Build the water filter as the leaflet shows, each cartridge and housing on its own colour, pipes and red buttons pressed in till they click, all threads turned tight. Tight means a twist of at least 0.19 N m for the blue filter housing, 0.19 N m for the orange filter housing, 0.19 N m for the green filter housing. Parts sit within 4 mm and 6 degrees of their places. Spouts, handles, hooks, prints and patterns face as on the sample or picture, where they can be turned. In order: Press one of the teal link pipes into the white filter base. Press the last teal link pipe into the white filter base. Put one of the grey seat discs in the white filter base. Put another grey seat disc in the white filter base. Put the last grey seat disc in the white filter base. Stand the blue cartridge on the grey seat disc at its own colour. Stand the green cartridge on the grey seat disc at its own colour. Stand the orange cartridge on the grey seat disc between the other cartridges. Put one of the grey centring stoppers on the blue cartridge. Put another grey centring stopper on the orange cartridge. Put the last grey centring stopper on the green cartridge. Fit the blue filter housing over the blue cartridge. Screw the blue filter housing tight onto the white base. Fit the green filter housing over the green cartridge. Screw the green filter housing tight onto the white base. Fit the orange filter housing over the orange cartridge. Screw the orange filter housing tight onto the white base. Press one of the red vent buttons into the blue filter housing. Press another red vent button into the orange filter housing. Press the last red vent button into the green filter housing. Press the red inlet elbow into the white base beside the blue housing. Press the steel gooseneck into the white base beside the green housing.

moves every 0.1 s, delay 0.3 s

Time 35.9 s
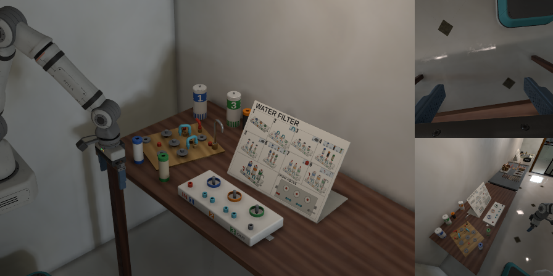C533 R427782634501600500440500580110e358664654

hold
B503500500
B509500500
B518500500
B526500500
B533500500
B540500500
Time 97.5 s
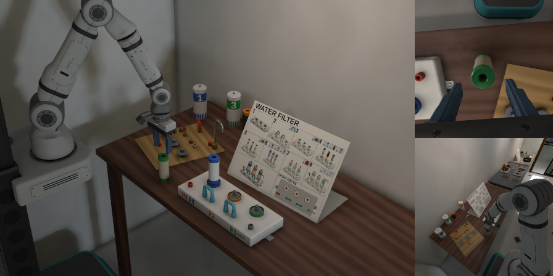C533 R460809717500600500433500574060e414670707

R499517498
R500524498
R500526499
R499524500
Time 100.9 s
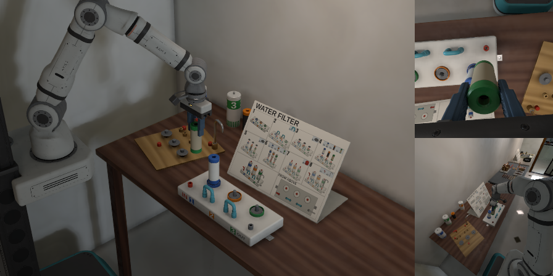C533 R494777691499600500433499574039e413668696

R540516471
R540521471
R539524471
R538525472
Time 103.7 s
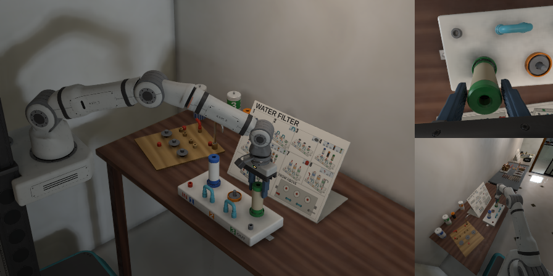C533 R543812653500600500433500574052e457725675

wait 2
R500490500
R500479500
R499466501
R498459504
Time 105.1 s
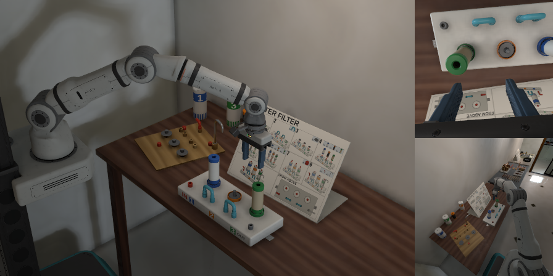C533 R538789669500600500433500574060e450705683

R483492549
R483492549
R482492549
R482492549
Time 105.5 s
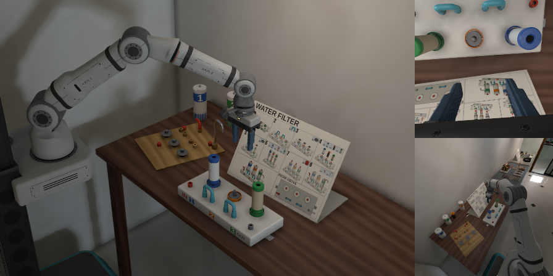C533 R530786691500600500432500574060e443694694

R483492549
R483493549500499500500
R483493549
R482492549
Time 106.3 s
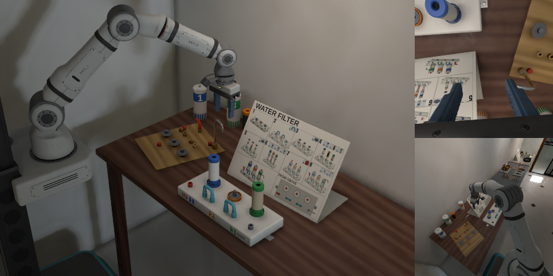C533 R516780734500600500432501573060e432684714

R483492550
R483492549500499500500
R483492549
R483492549
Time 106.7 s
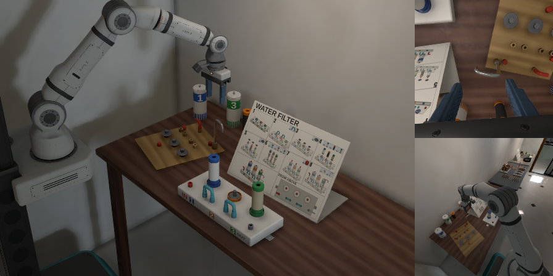C533 R508776756500600500432500573060e428683723

R483493549
R483493549
R483494549
R483494549
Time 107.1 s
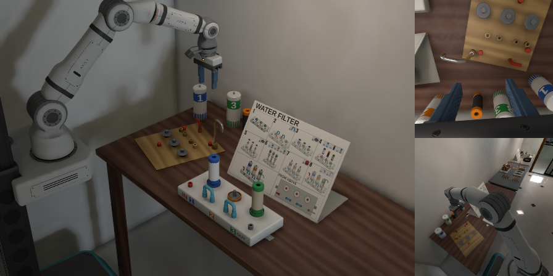C533 R501773778500600499431501573060e425684733

R484498548
R485501545501499500500
R488505535
R491506524
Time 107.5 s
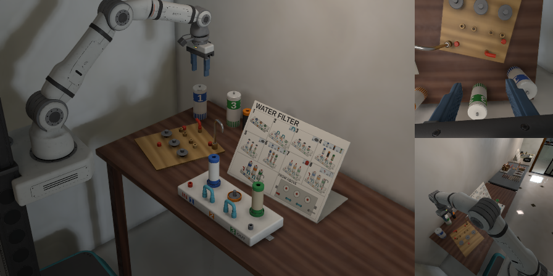C533 R493770799500600499431501572060e422689744

R496503512
R499501504500500500500
hold
hold
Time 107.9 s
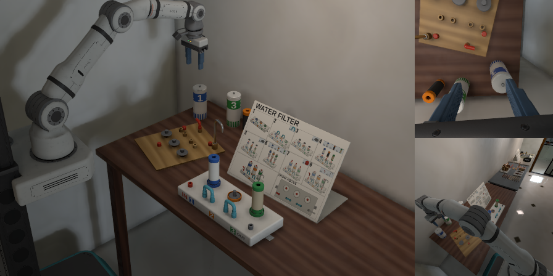C533 R488772815500600500431500572060e422695752

B498500495
B490500482
R499499498 B481501461
R499497497 B473500443
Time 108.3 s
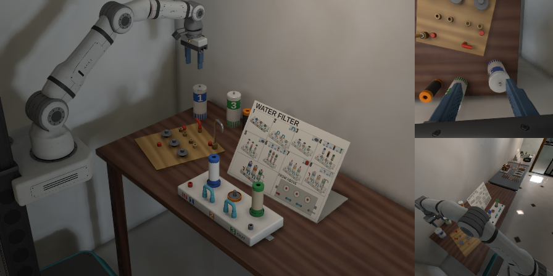C533 R488772816500600500431500572060e422696753

R501499498 B469499431
R501501499 B469499421
B474498420
B481497429
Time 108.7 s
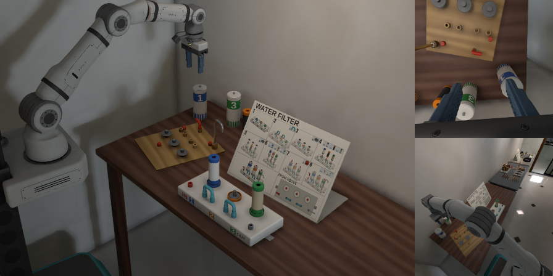C533 R489772804500600500435500576060e419695745

B491496445
hold
R501501501 B500496477
R499500503 B498496485
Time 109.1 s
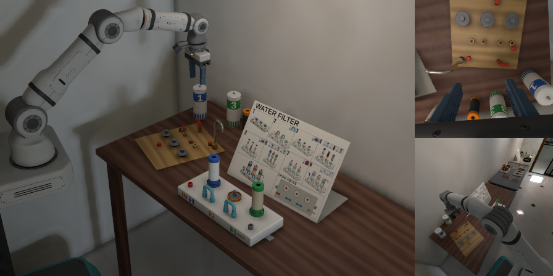C533 R492772779500600500445500584060e416695730

R497498502 B497495487
R498499500 B497495486
B496494484
B496494481
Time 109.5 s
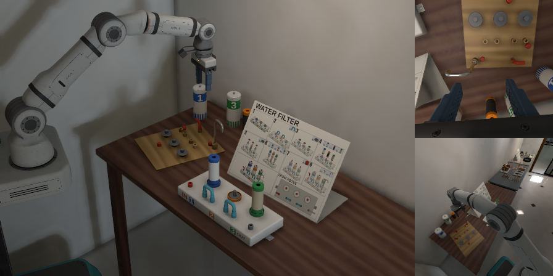C533 R497772771500600500450500587060e418695726

B496494478
R500499499 B495493476
R501500499 B495493474
B495493471
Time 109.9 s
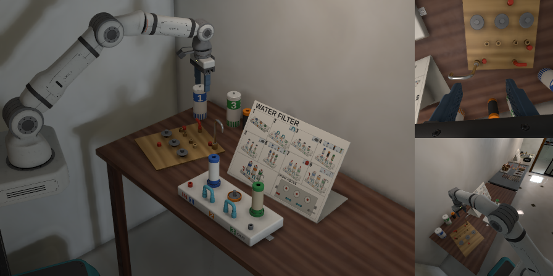C533 R496772768500600500451500587060e416695724

B494492470
B494492468
B494492465
B493491464
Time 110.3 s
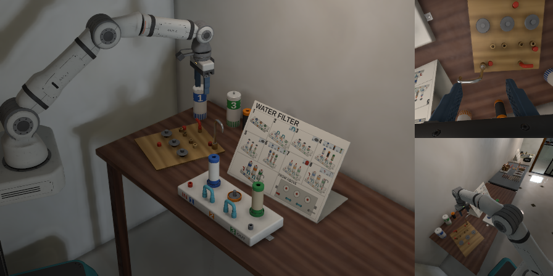C533 R496772762500600500454500589060e415695721

B493491462
B494490460
B494490460
B493490459
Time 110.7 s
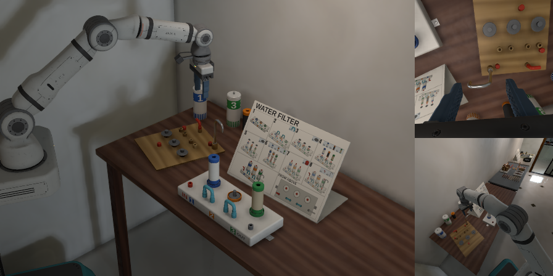C533 R495772755500600500458500591060e412695717

B493489459
R500500499 B493489459
B494488459
B494488459
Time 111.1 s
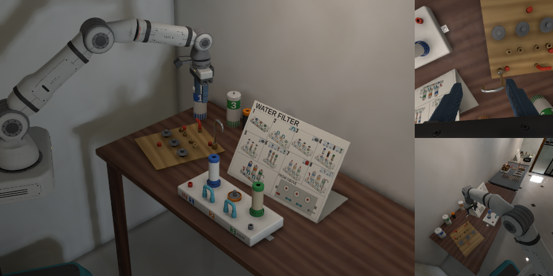C533 R495772746500600500462500593060e410695712

B494487460
B494487462
B494486463
B495486464
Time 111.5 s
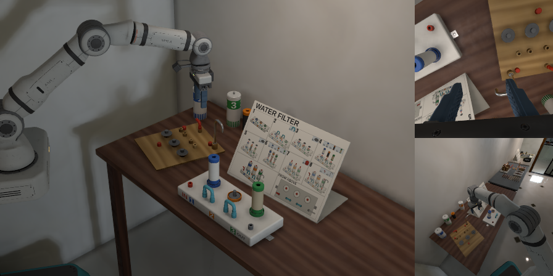C533 R495772736500600500467500594060e408695707

B496485464
B496485468
B496484471
R499499501 B497484473
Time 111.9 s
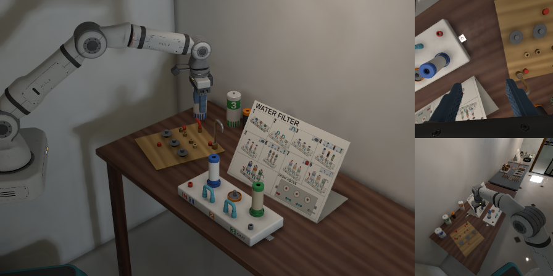C533 R494772728500600500472500596060e406695703

R500500500 B503501506
B509501516
B509502518
R501501500
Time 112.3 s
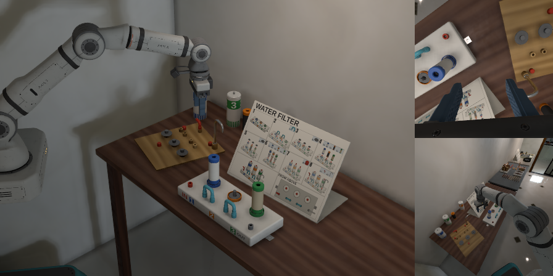C533 R494772724500600500474500596060e406695701

hold
hold
hold
hold
